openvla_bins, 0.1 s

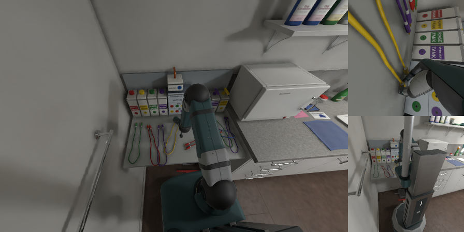R 57 42 1017, 40 3 92, -80 -48 36, 4, tips 13 33 125, 15 62 127, 6 44 74. Base. Head -10 49. Camera 1661, 0 -65 -76

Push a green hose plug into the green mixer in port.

128 128 128 128 128 128 0 129 137 124 130 120 124 128 128 126 128 128 128 128 128
